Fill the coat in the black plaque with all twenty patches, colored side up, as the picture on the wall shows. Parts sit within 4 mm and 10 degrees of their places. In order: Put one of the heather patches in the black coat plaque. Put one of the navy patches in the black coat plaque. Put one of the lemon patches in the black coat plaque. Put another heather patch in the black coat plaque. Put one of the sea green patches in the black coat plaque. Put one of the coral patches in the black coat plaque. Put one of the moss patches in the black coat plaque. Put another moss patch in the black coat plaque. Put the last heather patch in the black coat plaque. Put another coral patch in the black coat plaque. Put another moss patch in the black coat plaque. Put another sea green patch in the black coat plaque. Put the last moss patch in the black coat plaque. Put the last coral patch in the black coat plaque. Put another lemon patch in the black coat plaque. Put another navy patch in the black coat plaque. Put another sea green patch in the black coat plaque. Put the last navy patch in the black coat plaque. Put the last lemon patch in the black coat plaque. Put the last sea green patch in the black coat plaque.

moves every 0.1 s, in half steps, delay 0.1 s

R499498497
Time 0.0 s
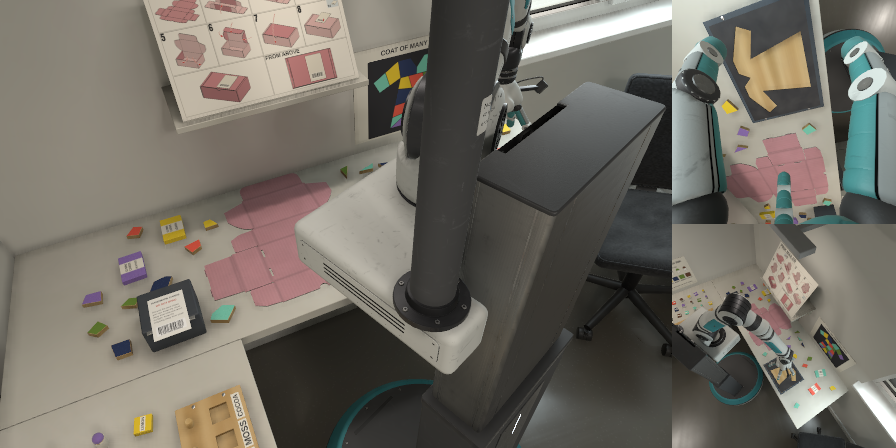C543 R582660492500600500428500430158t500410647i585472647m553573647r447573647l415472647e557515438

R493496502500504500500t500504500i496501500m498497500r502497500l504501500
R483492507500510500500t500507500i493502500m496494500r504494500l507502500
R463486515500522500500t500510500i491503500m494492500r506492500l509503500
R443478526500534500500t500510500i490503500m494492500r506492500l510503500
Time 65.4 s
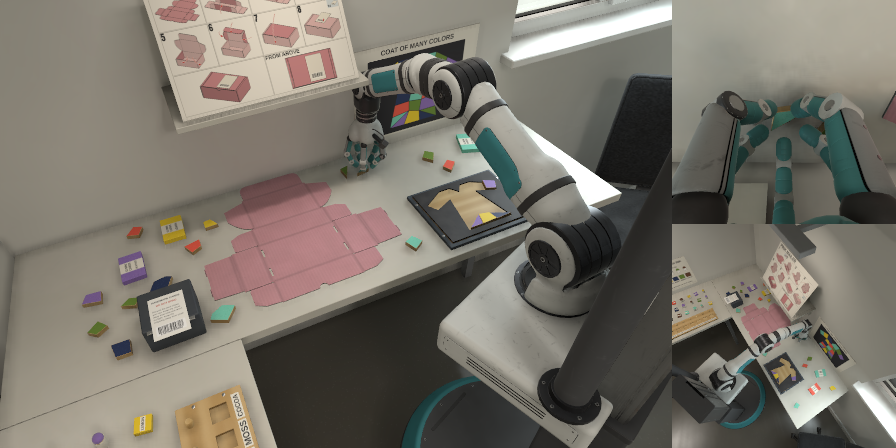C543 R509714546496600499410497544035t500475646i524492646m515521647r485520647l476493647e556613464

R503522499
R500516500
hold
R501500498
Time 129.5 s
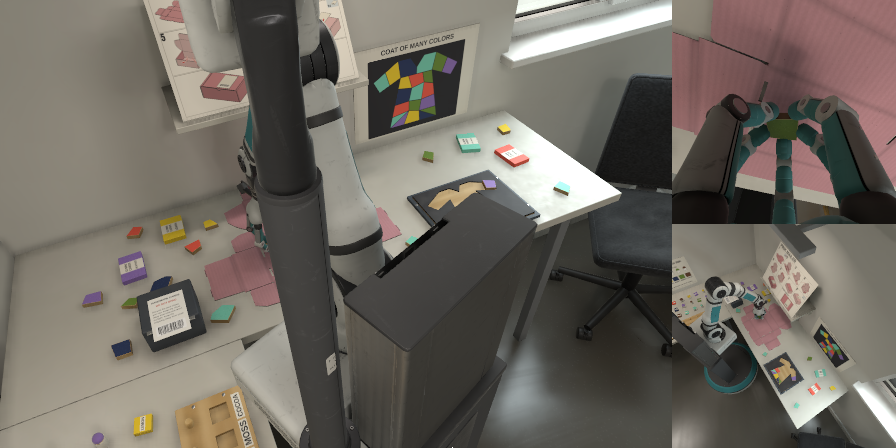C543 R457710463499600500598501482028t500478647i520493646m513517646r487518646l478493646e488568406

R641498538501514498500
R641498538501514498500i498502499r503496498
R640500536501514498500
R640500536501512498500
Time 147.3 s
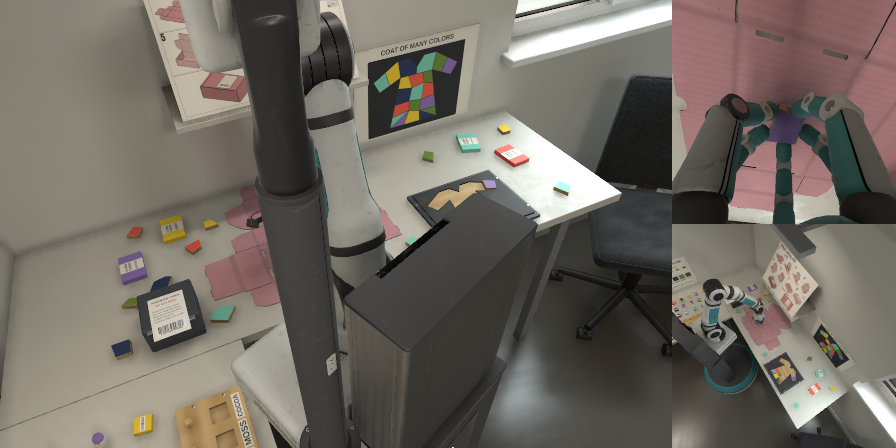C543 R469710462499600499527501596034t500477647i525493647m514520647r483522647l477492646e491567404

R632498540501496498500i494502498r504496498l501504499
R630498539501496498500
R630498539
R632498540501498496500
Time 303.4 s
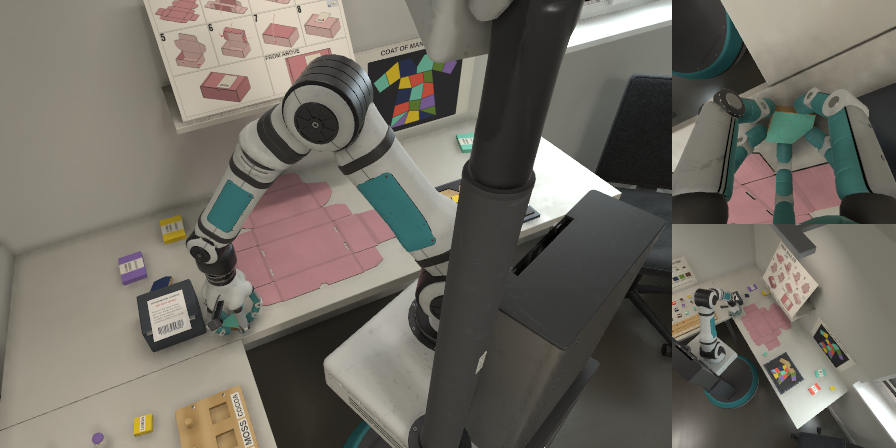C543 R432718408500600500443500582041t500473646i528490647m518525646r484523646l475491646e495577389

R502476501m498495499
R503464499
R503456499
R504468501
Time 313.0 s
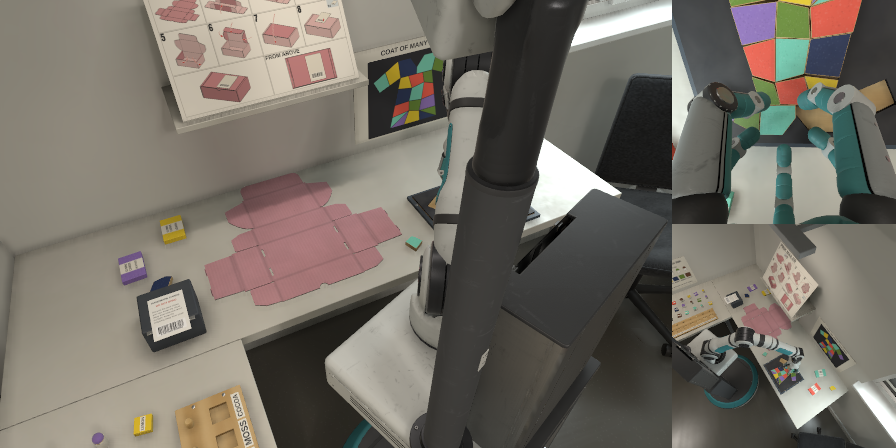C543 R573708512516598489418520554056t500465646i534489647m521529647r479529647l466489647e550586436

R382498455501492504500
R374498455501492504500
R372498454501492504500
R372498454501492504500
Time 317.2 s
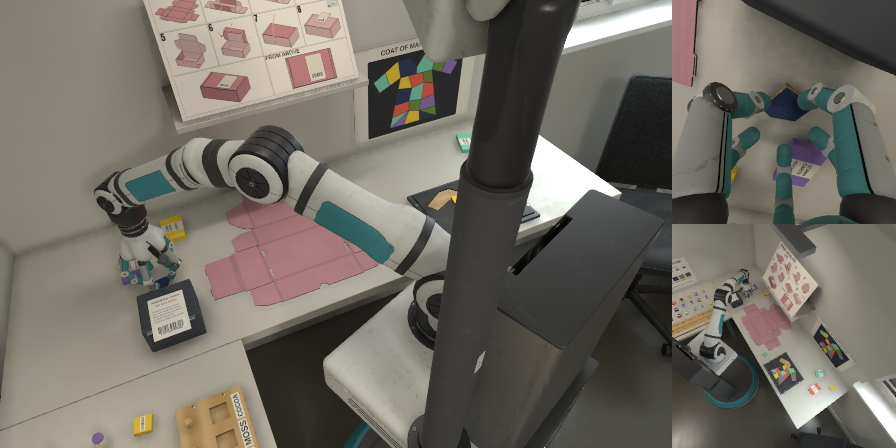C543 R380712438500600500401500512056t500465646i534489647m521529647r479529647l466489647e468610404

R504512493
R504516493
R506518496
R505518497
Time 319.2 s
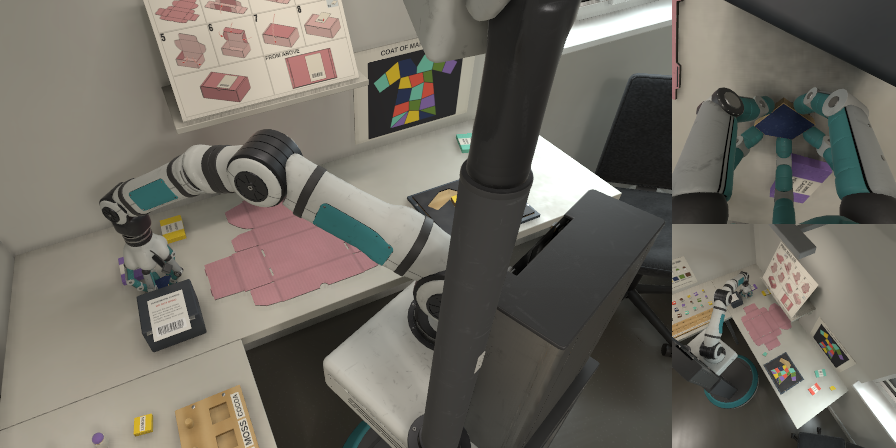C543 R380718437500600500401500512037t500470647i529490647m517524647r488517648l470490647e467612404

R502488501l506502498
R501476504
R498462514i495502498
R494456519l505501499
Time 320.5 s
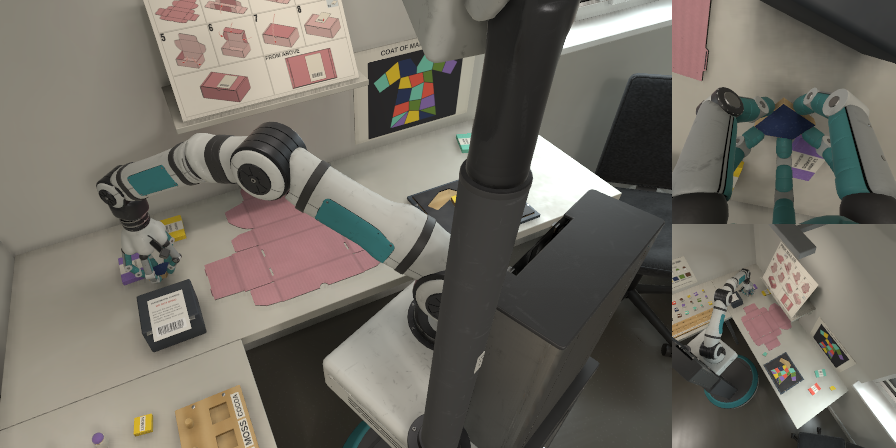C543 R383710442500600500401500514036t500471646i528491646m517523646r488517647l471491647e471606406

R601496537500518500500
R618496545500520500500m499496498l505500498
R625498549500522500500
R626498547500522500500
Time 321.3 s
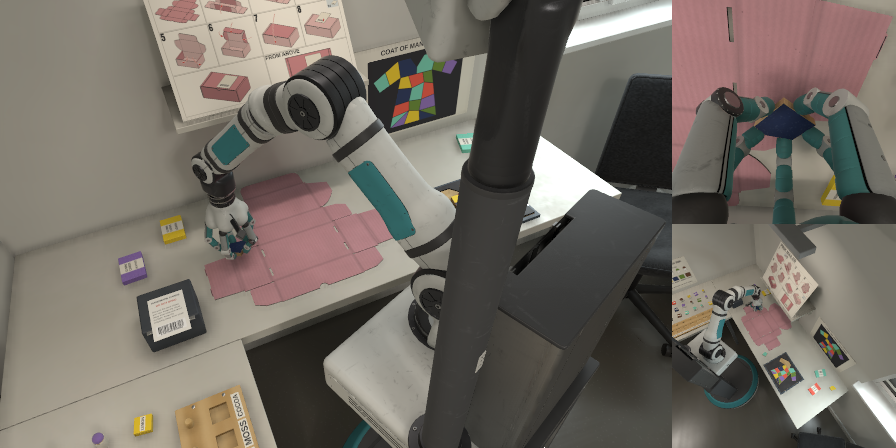C543 R432710461500600500410499543036t500471646i528491646m517523646r488517646l471491647e497583412

R626498547500522500500
R626498547499522497500
R626498547499520497500
R625498549501520498500
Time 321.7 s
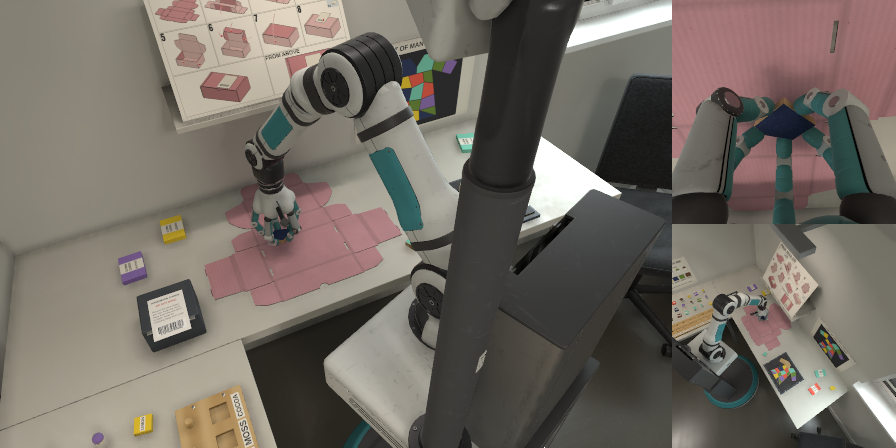C543 R459710471500600500418500557036t500471646i528491646m517523646r488517646l471491647e510578415

R625498549501522498500
R624498547500522500500
R624498547500522500500
R625498549501522498500m499496499r501497498l505499498
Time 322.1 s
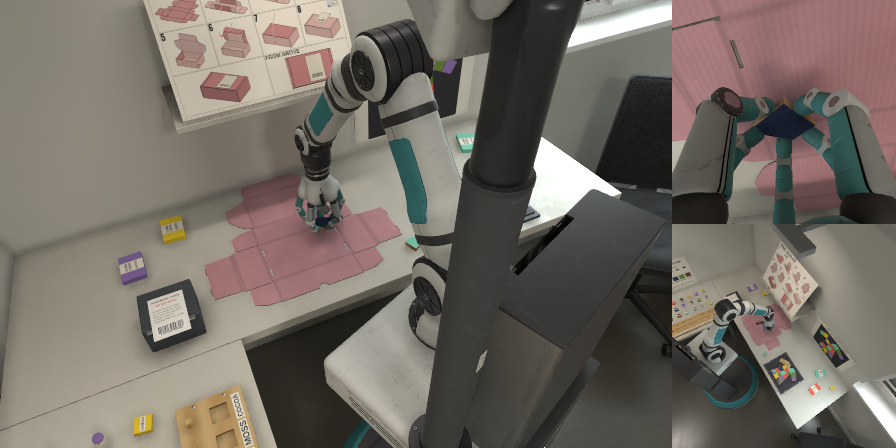C543 R485710482499600500428500570036t500471646i528491646m517523646r488517646l471491647e521575418

R625500549501522498500
R624498547501522498500
R624498547501522498500
R624498547501522498500
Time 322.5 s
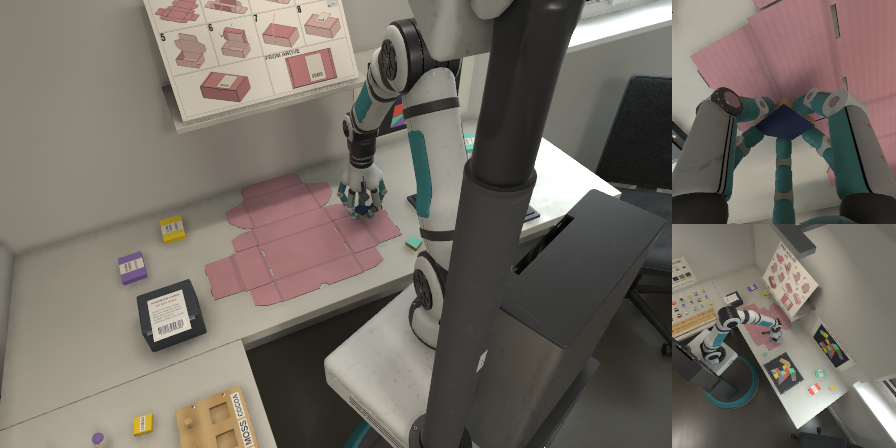C543 R512710492499600500441500581036t500471646i528491646m517523646r487517646l471490646e532576422

R624500547501522498500
R623498548503522499500
R624498547501522498500
R620498545501522498500
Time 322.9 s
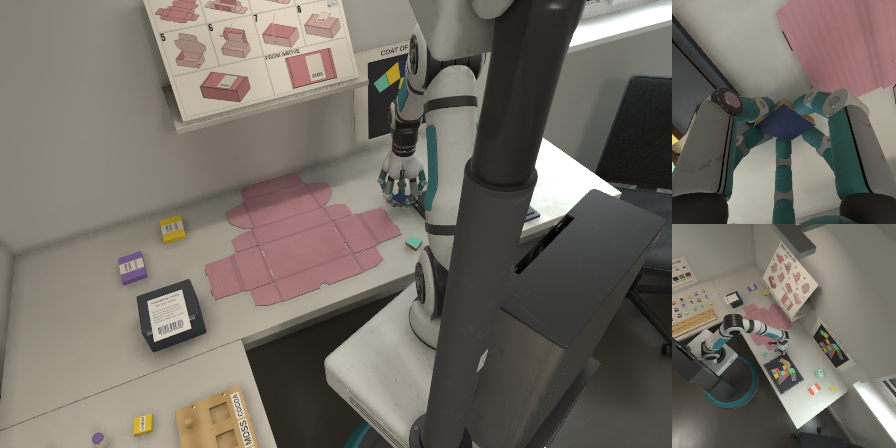C543 R539710503499600500455500589036t500471646i528491646m517523646r487517646l471490646e542579428

R603500538501518498500
R584498532501514498500
R556500520501510498500r502498499l505500499
R532506511502506501500
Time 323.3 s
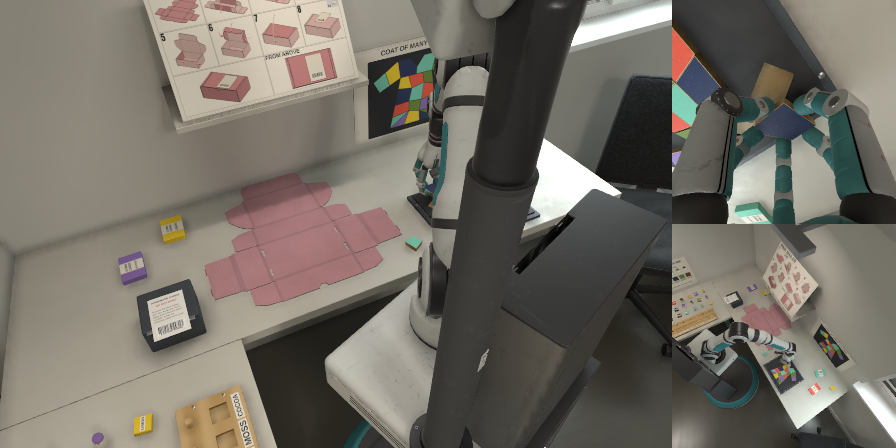C543 R560710511500600499467500594036t500471646i528491646m517523646r487517646l471490646e550583433

R513512504
R504516499501502498500
R501512498
R499506497500500500500t500503499i496501499m499497499r501499499l503500499
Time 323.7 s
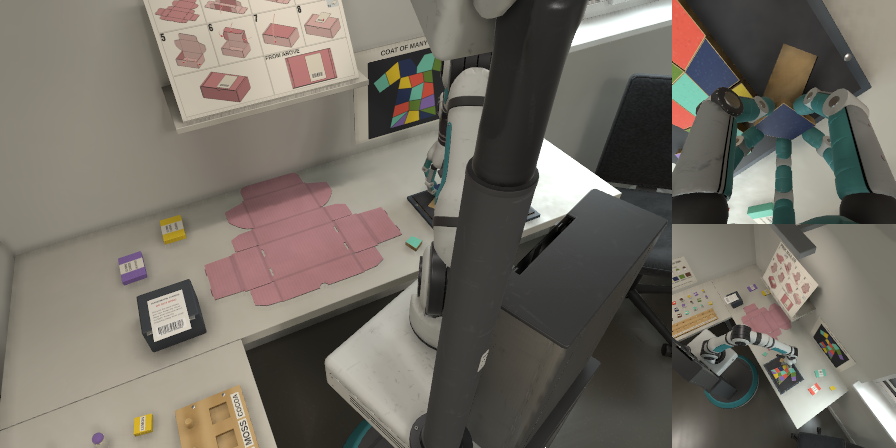C543 R563713512500600500469500595036t500471646i528491646m517523646r487517646l471490647e551585435

R499502497t500501500i499500500m500499500r501499500l501500500
Rt500499500i501500500m500501500r500501500l499500500
hold
Rt500499500m501501500r499501500l499499500
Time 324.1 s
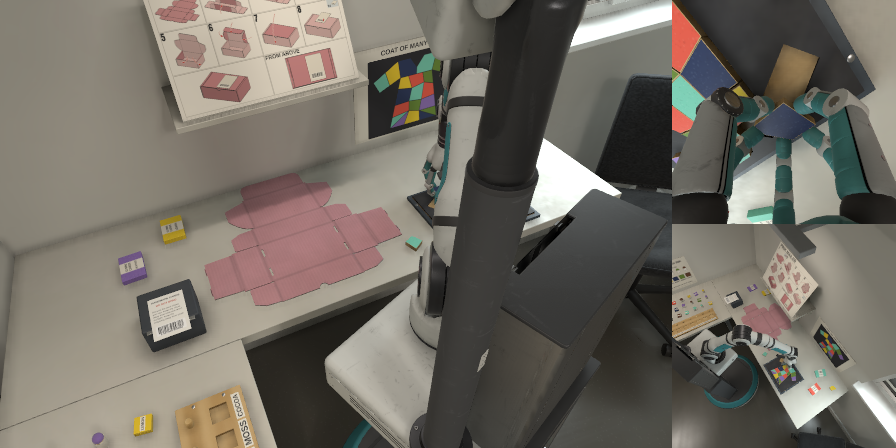C543 R563714512500600500469500595038t500470647i529490647m517524646r487517646l470490647e551585435

Rt500499500i501500500m501501500r499501500l499499500
Rt500497500i503499500m502502500r498503500l497499500
Rt500495500i505498500m503504500r496506500l496499500
Rt500496500i504499500m503503500r494508500
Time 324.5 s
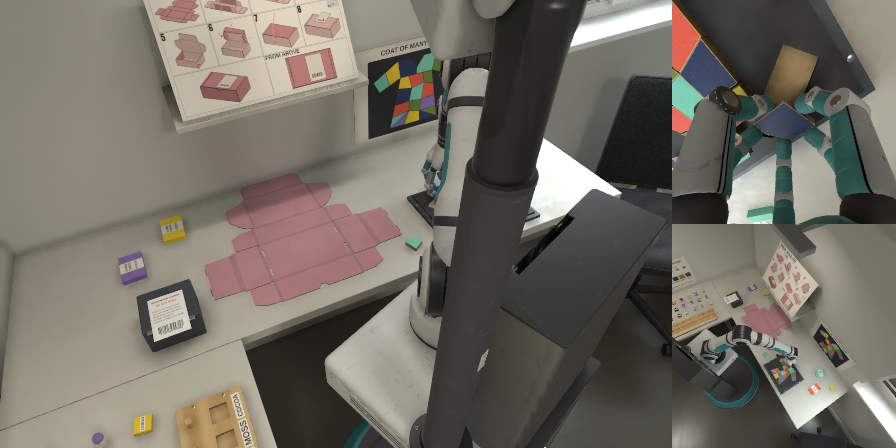C543 R563714512500600500469500595042t500468647i531490647m518526646r486519646l468489647e551585435

Rt500498500i502500500r494508500l499500500
hold
hold
hold
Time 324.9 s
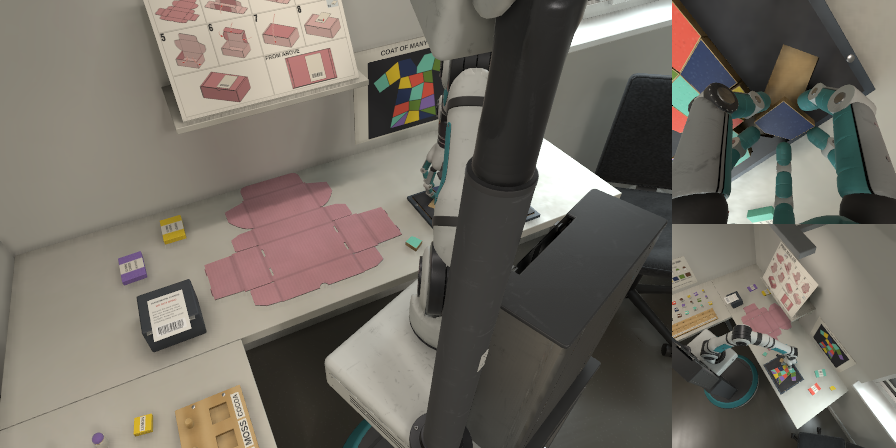C543 R563714512500600500469500595054t500465647i534489647m521528646r480528646l466489647e551585435

hold
hold
R499498496
R497498495
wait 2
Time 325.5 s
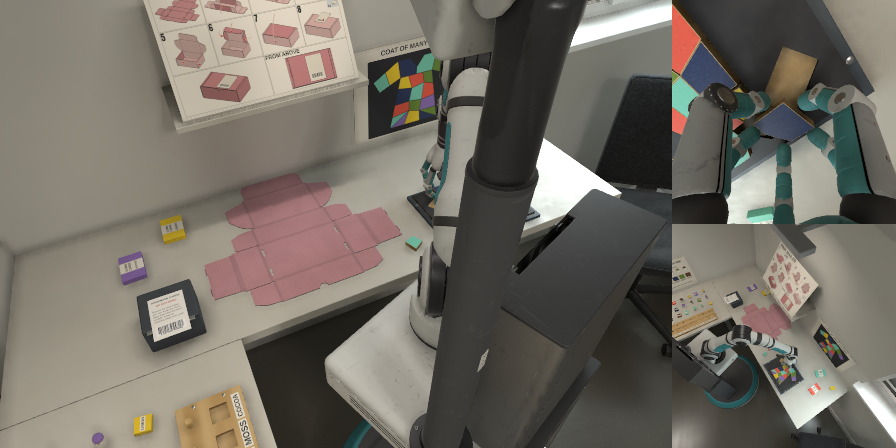C543 R562714512500600500469500595054t500465647i534489647m521528646r479528646l467489647e551585435

hold
R501496498500500494500
R499492497501500484500
R499490497502504475500
R501490498500512475500
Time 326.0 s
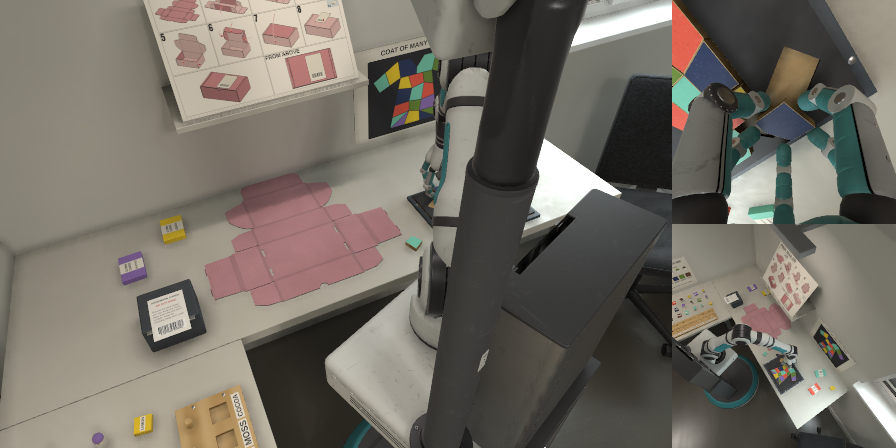C543 R562713512508600500469502595054t500465647i534489647m521528646r479528646l467489647e548584434

R503492497498520480500
R508496496500528487500
R509498497500524494500
R509498497
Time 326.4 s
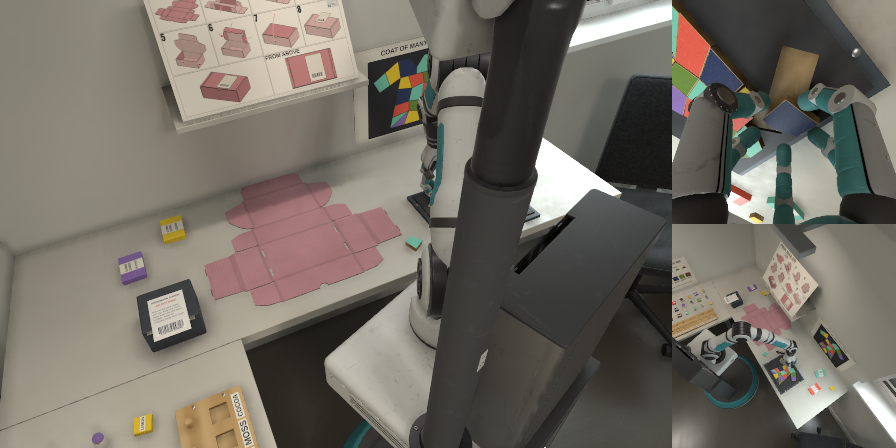C543 R564712511520598497486506599054t500465647i534489647m521528646r479528646l467489647e546585435

R511498497
R511498497500500500500
R511498497
R511498497
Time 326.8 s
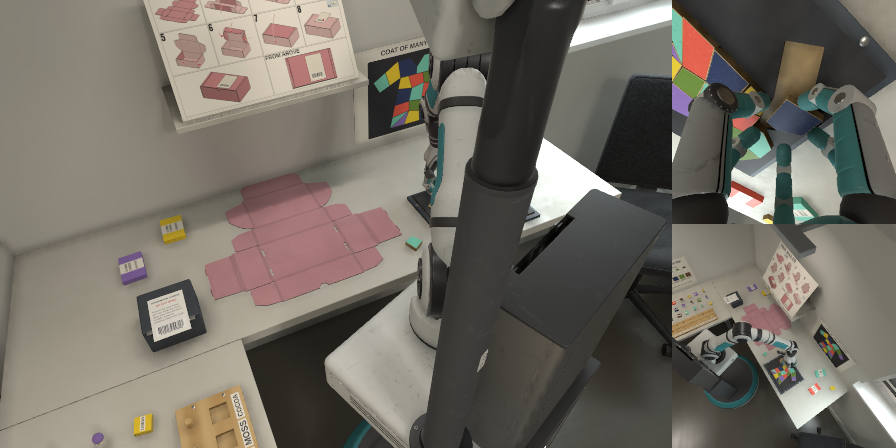C543 R566712511520598496488506599054t500465647i534489647m521528646r479528646l467489647e547585436

R513498498
R513498498
R511498497
R509498499
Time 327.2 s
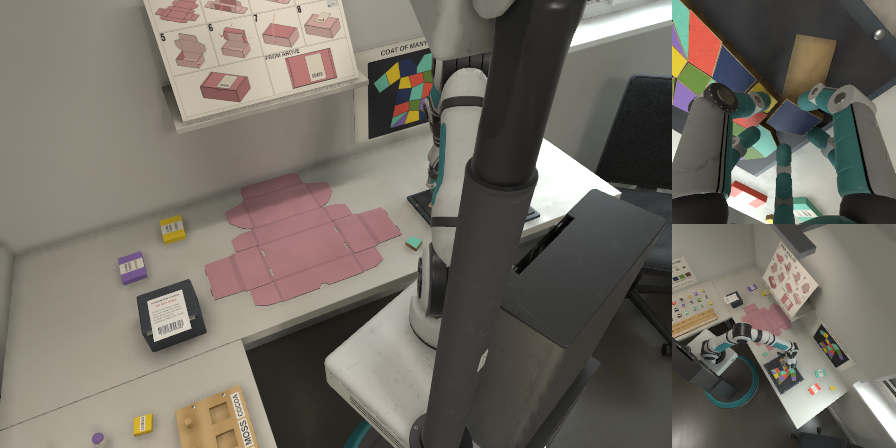C543 R569712511520598496488506599054t500465647i534489647m521528646r479528646l467489647e548586436

R507498498
R507498498
R505498497
R503498497
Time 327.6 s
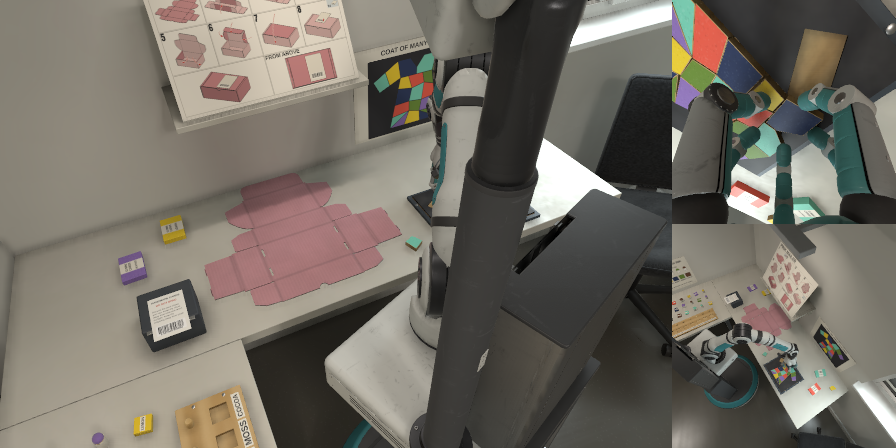C543 R570712511520598496488506599054t500465647i534489647m521528646r479528646l467489647e549586436

hold
R499498497
R494498498
R494498500
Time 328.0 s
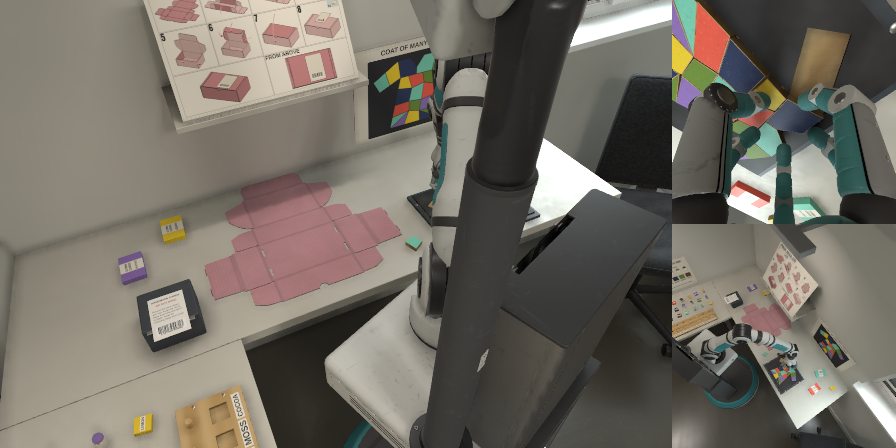C543 R570712511520598496488506599054t500465647i534489647m521528646r479528646l467489647e549586436

hold
hold
hold
R501490498501500504500
R501482496503500509500
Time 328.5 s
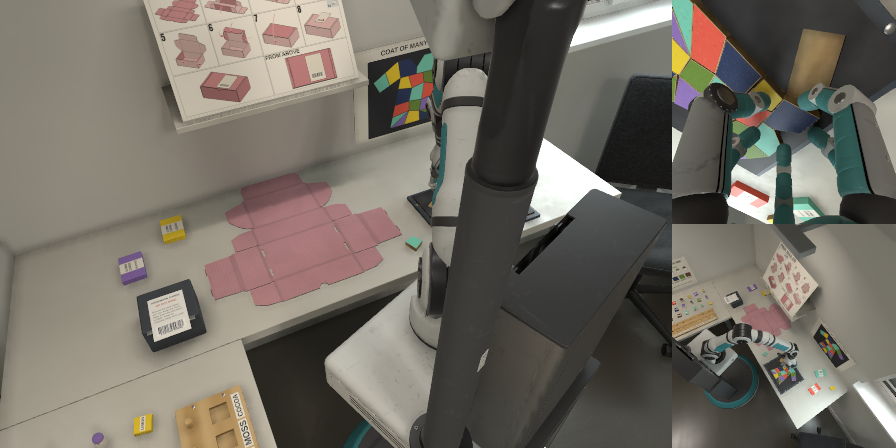C543 R570712511520598496488506599054t500465647i534489647m521528646r479528646l467489647e549585435

R503478497505500525500
R504480495505500535500
R505488497506500527500
hold
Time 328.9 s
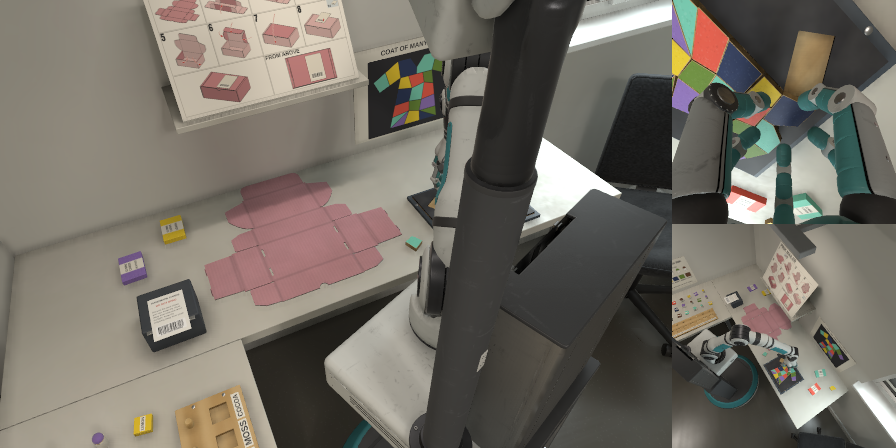C543 R570708511502600499487501599054t500465647i534489647m521528646r479528646l467489647e553583432

hold
hold
hold
B499496500
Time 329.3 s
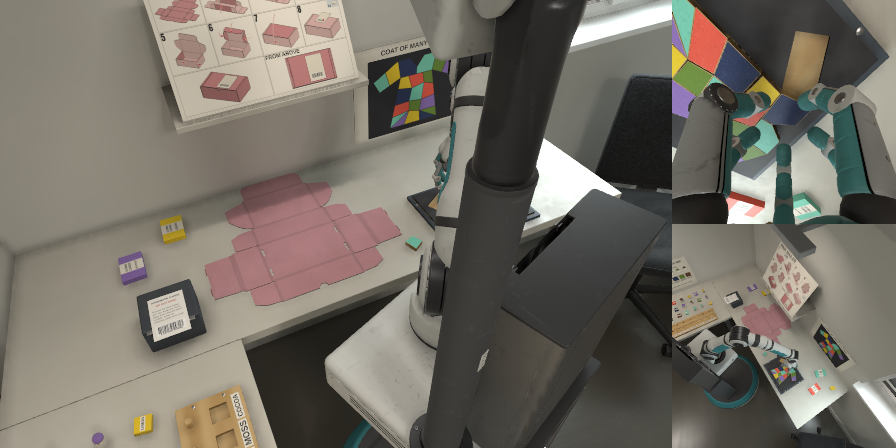C543 R570709511500600500487500599054t500465647i534489647m521528646r479528646l467489647e554583432

B498490500
B496482500
B494475500
B492468501
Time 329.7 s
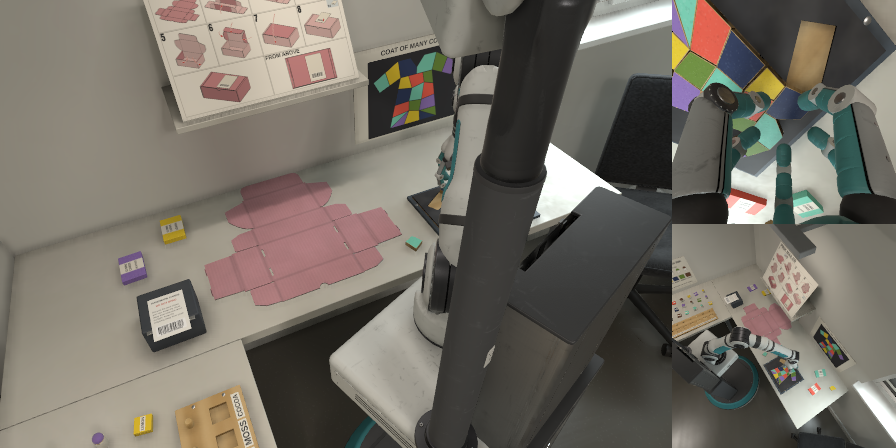C543 R574708514500600500487500599054t500465647i534489647m521528646r479528646l467489647e560583436

B490462501
B489457500
B488453500
B487449501
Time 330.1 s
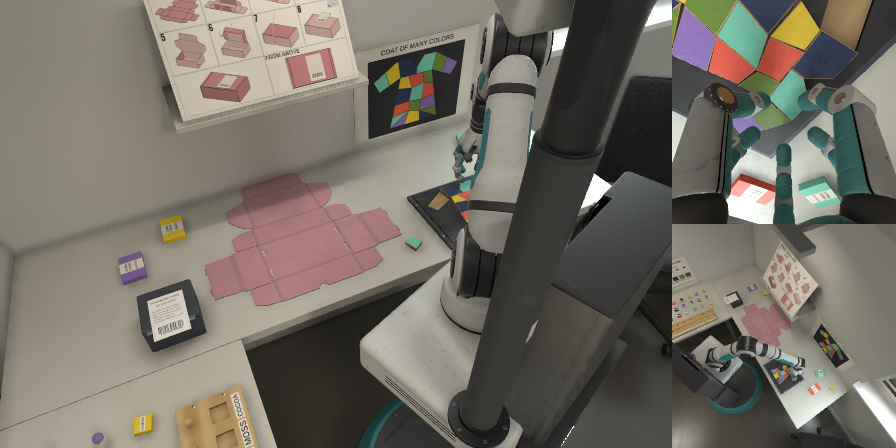C543 R589708523500600500487500599054t500465647i534489647m521528646r479528646l467489647e576583445

B486445501
B485442501
B485441501
B485441501
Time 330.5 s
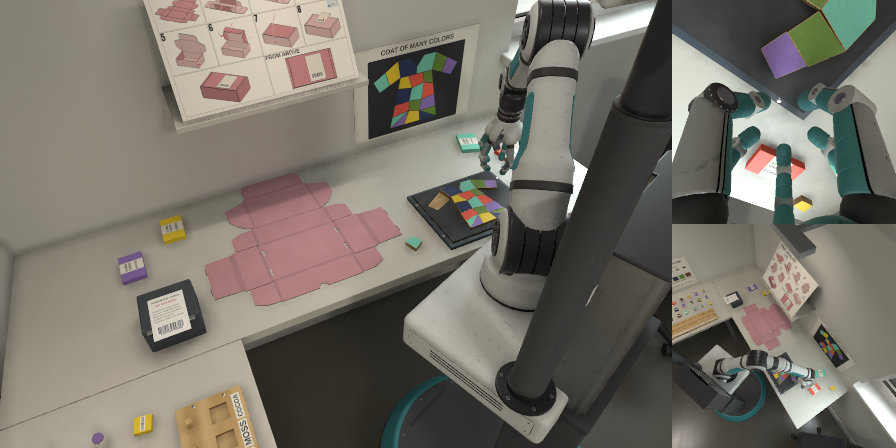C543 R610708535500600500487500599054t500465647i534489647m521528646r479528646l467489647e597583458

B485441500
B485442500
B486445501
B487448501
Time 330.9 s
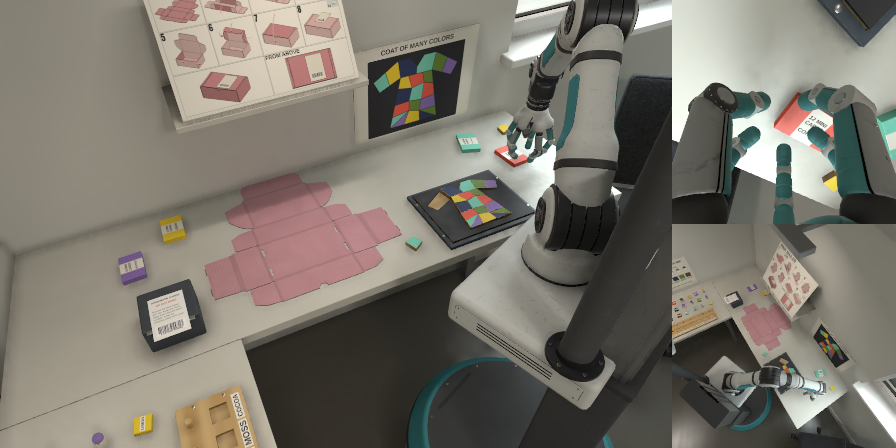C543 R633709549500600500487500599054t500465647i534489647m521528646r479528646l467489647e620583471

B487452501
B488457500
B490462500
B492468500
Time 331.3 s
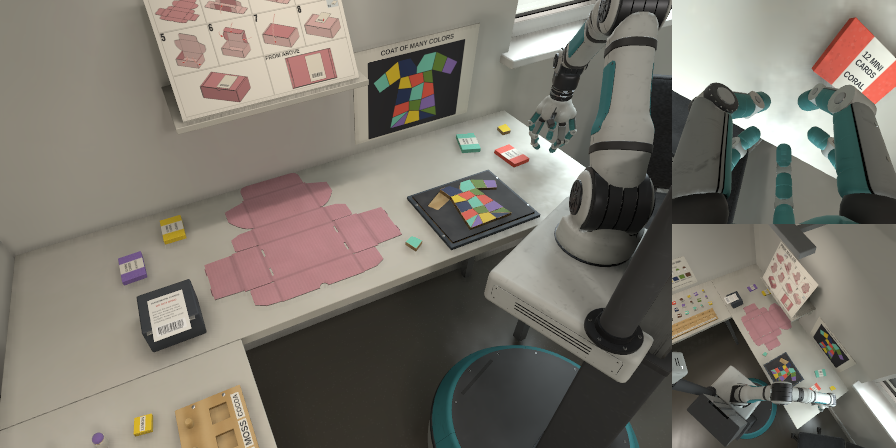C543 R651709559500600500487500599054t500465647i534489647m521528646r479528646l467489647e637583481

B494475501
B496482500
B497489500
hold
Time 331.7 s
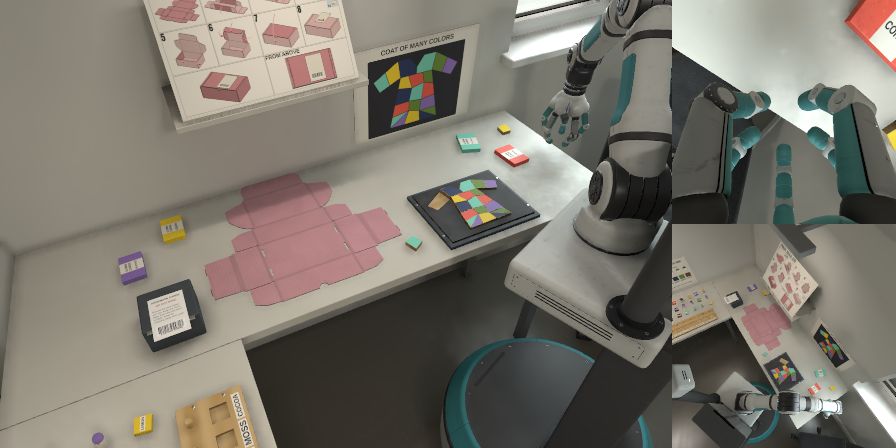C543 R659708564500600500487500599054t500465647i534489647m521528646r479528646l467489647e644583485

hold
hold
hold
hold
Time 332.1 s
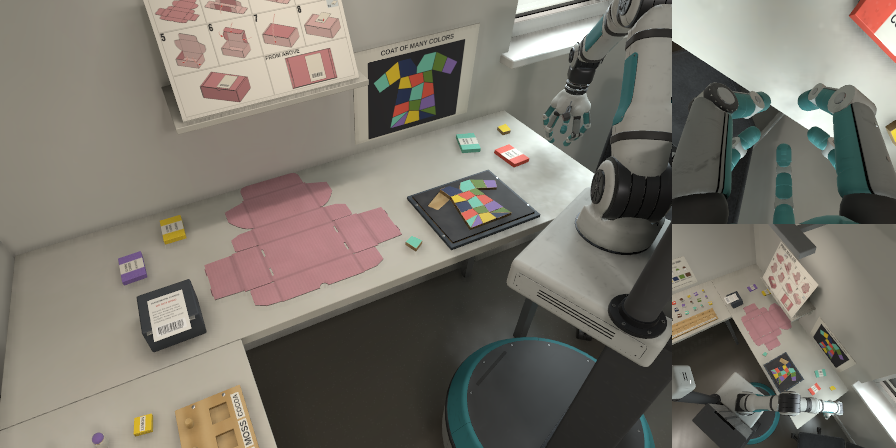C543 R659708564500600500486500599054t500465647i534489647m521528646r479528646l467489647e644583485

hold
hold
R498498499i499500500l501500500
R492498504500502500500
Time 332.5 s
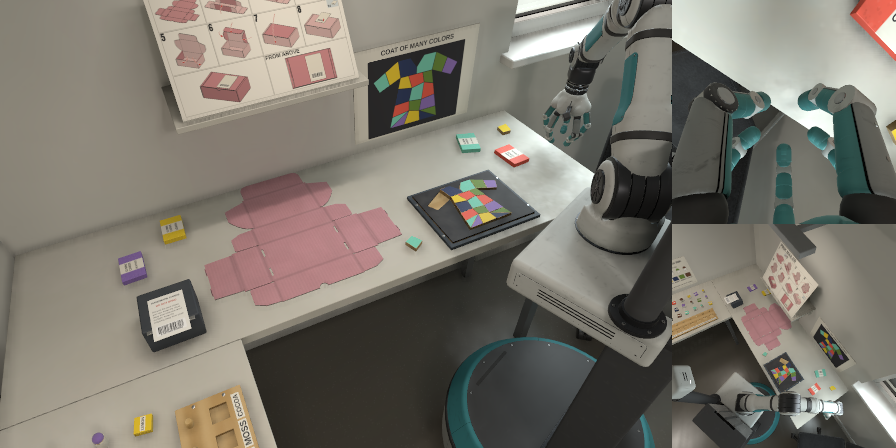C543 R660709564500600500487500599054t500465647i534489647m521528646r479528646l467489647e644583485

R483496513t500504499i495501498m497496499r503496499l505502498
R468496527500506500500t500501500i499500500m499499500r501500500l502501500
R453498541500508500500t500501500i498500500r501499500l502501500
R435498556500512500500t500502499i496501499m498498499r502497499l504501499
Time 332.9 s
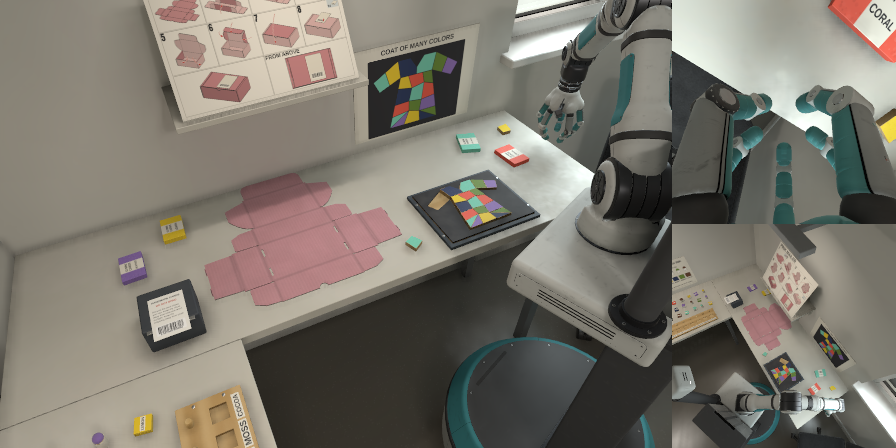C543 R653708570500600500491500600050t500467646i532490646m519527646r481527646l469490646e642586489

R423498567500514500500t500501500i500500501m500500501r499500500l501500500
R418498574502514501500t500503499i497501499m498497499r502497499l504501499
R419498572502514501500i498501499m498497499
R432498559502512501500t500500501i501500500m500501500r500501501l498500501
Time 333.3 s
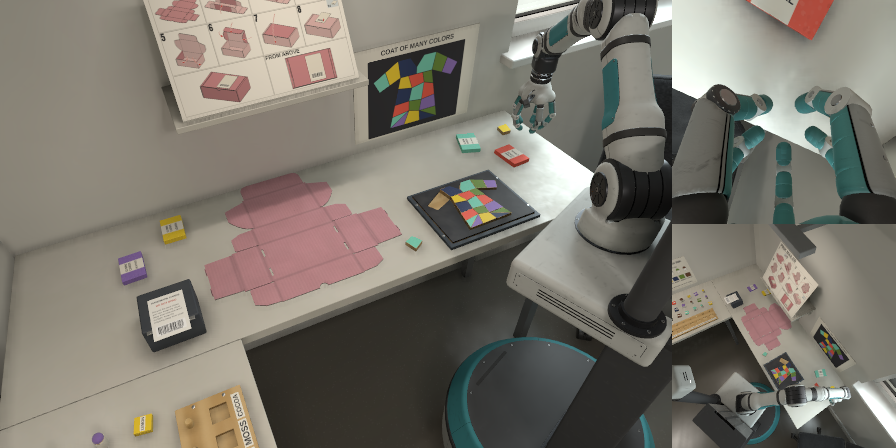C543 R636708586500600500501500600045t500469646i529490646m518525646r482525645l473491646e634595498

R447500545502510501500m501502501
R465510530l496499501
R479518518500504500500t500499500
R491514508
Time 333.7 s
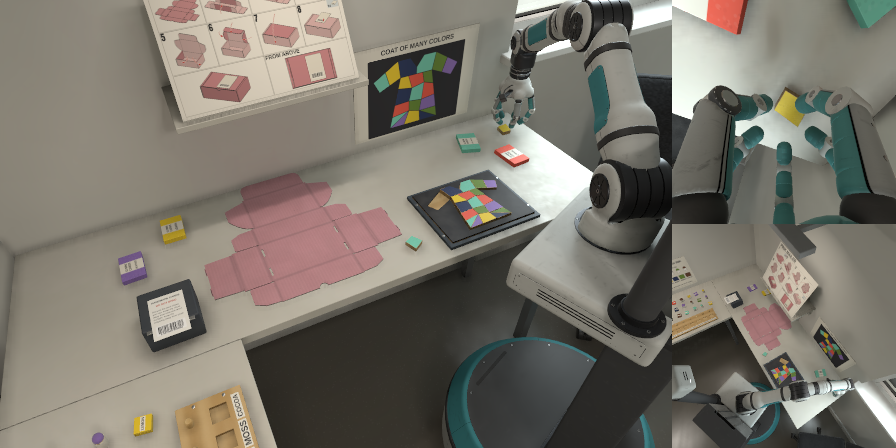C543 R627711594500600500506500600048t500468647i531490646m519526646r481526646l469490647e630602503

hold
hold
hold
R499514496
